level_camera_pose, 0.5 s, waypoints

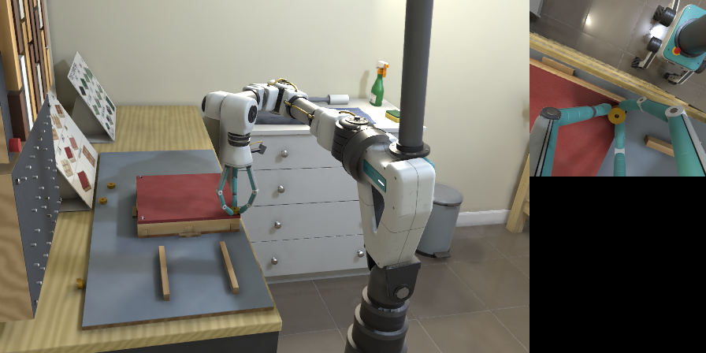R -34 705 1260, 0 100 0, 13 0 -99, 18, tips 0 -17 198, 15 0 198, -11 10 198. Base. Camera 784, 3 43 90, 100 -7 0
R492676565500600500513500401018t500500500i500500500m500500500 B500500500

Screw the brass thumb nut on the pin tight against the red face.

R491676565500600500513500401021t500499500i502501500m499500500
